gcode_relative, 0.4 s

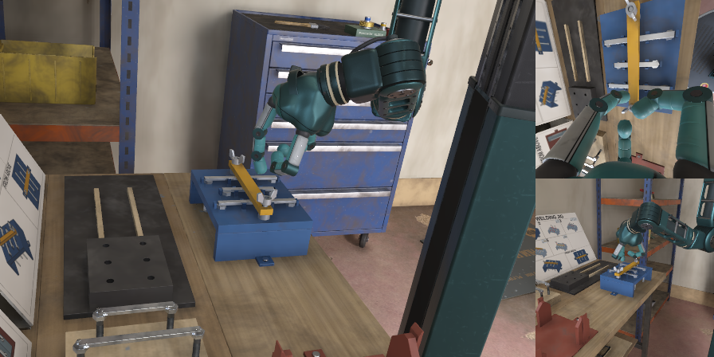R 283 233 133, 42 -6 -90, -90 13 -43, 9, tips 0 0 152, 17 10 112, -17 10 113. Base. Camera 213 987 442, 7 -91 -40, -98 -14 13

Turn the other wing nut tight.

G91 G1 X-7.2 Y12.6 Z-5.0 A0.0 B0.0 C0.0 S10.1
